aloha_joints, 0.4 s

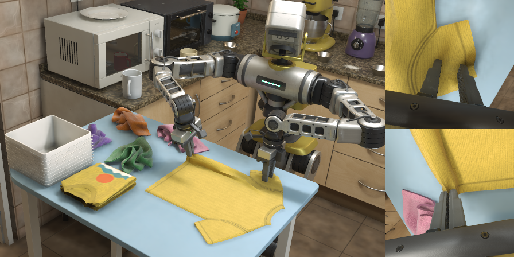R joints 93 29 -94 86 -73 97 -32, 433 -122 50, -30 0 -96, 96 -1 -30, 2. L joints 93 45 -98 126 -92 84 -10, 340 140 15, 0 0 -100, -100 1 0, 26. Torso joints 393. Base. Camera 1672 706 906, -74 -49 -46, -58 81 6
[1.621, 0.787, -1.713, 2.195, -1.605, 1.463, -0.170, 0.23, 1.627, 0.511, -1.643, 1.500, -1.267, 1.696, -0.562, 0.02, 0.393, 0.000, 0.000, 0.000]

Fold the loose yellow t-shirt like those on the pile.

[1.614, 0.782, -1.716, 2.174, -1.610, 1.458, -0.186, 0.16, 1.627, 0.509, -1.643, 1.496, -1.267, 1.698, -0.565, 0.00, 0.392, 0.000, 0.000, 0.000]
